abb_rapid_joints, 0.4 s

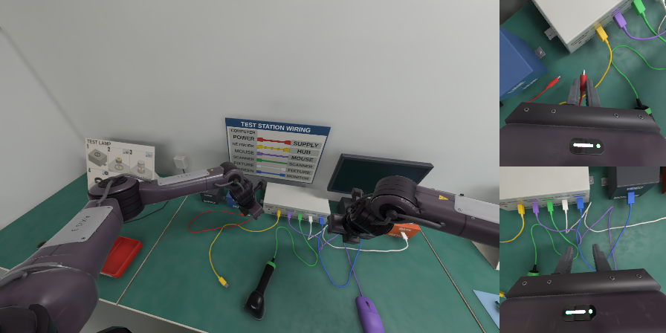R joints 103 52 -114 117 -65 -17 152, 494 -206 180, 35 0 -94, 0 -100 0, 36. L joints 71 34 -87 85 -60 -17 93, 566 85 91, 26 -23 -94, -65 -76 0, 10. Torso joints 787. Base. Camera 140 18 709, 76 17 -63, 22 -98 0
T_ROB_R: MoveAbsJ [103.5,52.3,-113.8,116.8,-65.0,-16.8,151.6], vmax, fine, tool0;
T_ROB_R: g_MoveTo 35.9;
T_ROB_L: MoveAbsJ [71.0,33.9,-86.6,85.4,-60.0,-17.1,93.1], vmax, fine, tool0;
T_ROB_L: g_MoveTo 10.3;
Set_torso [787.3];
Set_base [0.0,0.0,0.0];

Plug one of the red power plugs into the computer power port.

T_ROB_R: MoveAbsJ [103.6,52.4,-113.7,116.9,-65.2,-16.7,151.6], vmax, fine, tool0;
T_ROB_L: MoveAbsJ [69.5,23.9,-85.2,80.1,-64.4,-28.9,120.0], vmax, fine, tool0;
T_ROB_L: g_MoveTo 0.0;
Set_torso [786.0];
